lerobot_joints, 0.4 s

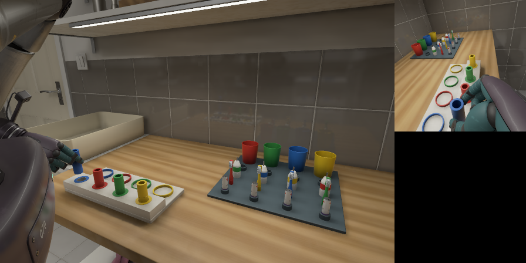R joints -69 69 42 93 101 -98 45, 180 433 99, 62 33 -71, 47 -88 0, 10, tips 15 27 124, 16 60 125, 7 45 63, -10 43 56, -22 42 51. Torso joints 764. Base. Camera 196 -241 351, 46 84 -29, 87 -49 -3
{"j1.pos": -68.7, "j2.pos": 68.6, "j3.pos": 41.9, "j4.pos": 93.5, "j5.pos": 100.9, "j6.pos": -98.0, "j7.pos": 44.7, "grip.pos": 10, "thumb_x.pos": 15.0, "thumb_y.pos": 27.3, "thumb_z.pos": 124.2, "index_x.pos": 15.6, "index_y.pos": 59.7, "index_z.pos": 125.3, "middle_x.pos": 6.8, "middle_y.pos": 44.9, "middle_z.pos": 62.9, "ring_x.pos": -10.2, "ring_y.pos": 42.8, "ring_z.pos": 55.7, "little_x.pos": -22.1, "little_y.pos": 41.5, "little_z.pos": 50.6, "t1.pos": 763.8, "forward.pos": 0.0, "left.pos": 0.0, "turn_left.pos": 0.0}

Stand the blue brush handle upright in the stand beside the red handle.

{"j1.pos": -69.3, "j2.pos": 71.8, "j3.pos": 40.5, "j4.pos": 90.1, "j5.pos": 100.6, "j6.pos": -98.4, "j7.pos": 41.5, "grip.pos": 0, "thumb_x.pos": 15.2, "thumb_y.pos": 36.0, "thumb_z.pos": 122.0, "index_x.pos": 16.6, "index_y.pos": 50.8, "index_z.pos": 122.4, "middle_x.pos": 6.7, "middle_y.pos": 44.9, "middle_z.pos": 62.8, "ring_x.pos": -10.3, "ring_y.pos": 43.0, "ring_z.pos": 55.5, "little_x.pos": -21.8, "little_y.pos": 41.5, "little_z.pos": 50.5, "t1.pos": 763.8, "forward.pos": 0.1, "left.pos": 0.1, "turn_left.pos": 0.0}
